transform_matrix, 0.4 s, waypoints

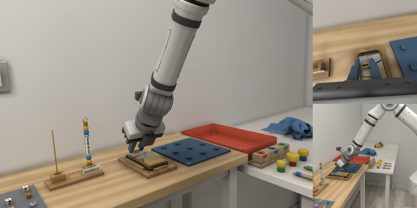R 676 282 55, 65 17 -74, 25 -97 0, 23. Camera -109 401 320, 96 -23 -17, -24 -97 -5
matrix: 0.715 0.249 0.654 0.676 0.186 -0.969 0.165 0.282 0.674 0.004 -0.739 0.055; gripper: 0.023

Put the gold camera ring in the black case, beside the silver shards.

matrix: 0.715 0.248 0.654 0.707 0.186 -0.969 0.165 0.290 0.674 0.004 -0.739 0.050; gripper: 0.014
